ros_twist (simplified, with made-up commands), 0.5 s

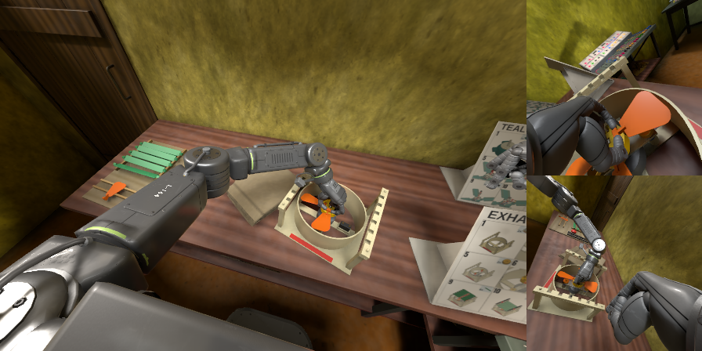R 440 -347 1144, -3 12 -99, 67 74 7, 0, tips 18 37 68, 14 40 105, 5 37 63, -9 34 55, -19 32 50. L 478 -114 886, -12 -5 -99, 36 93 -9, 6, tips 16 -25 90, 16 -49 92, 6 -38 53, -8 -36 47, -18 -35 43. Base. Head 14 49. Camera 129 17 1412, 64 16 -75, 24 -97 0

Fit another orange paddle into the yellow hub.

right_twist: {linear: {x: 0.000, y: 0.000, z: 0.000}, angular: {x: 0.00, y: 0.00, z: 0.00}}
right_gripper: {position: 0.000}
right_thumb: {thumb_x: 0.000, thumb_y: 0.000, thumb_z: 0.000}
right_index: {index_x: 0.000, index_y: 0.000, index_z: 0.000}
right_middle: {middle_x: 0.000, middle_y: 0.000, middle_z: 0.000}
right_ring: {ring_x: 0.000, ring_y: 0.000, ring_z: 0.000}
right_little: {little_x: 0.000, little_y: 0.000, little_z: 0.000}
left_twist: {linear: {x: 0.000, y: -0.001, z: 0.014}, angular: {x: 0.08, y: -0.20, z: 0.00}}
left_gripper: {position: 0.011}
left_thumb: {thumb_x: 0.000, thumb_y: 0.005, thumb_z: -0.001}
left_index: {index_x: 0.000, index_y: -0.005, index_z: 0.000}
left_middle: {middle_x: 0.000, middle_y: 0.001, middle_z: 0.010}
left_ring: {ring_x: 0.000, ring_y: 0.000, ring_z: 0.009}
left_little: {little_x: 0.001, little_y: 0.002, little_z: 0.007}
cmd_vel: {linear: {x: 0.000, y: 0.000}, angular: {z: 0.000}}
head: {pan: 0.00, tilt: 0.00}
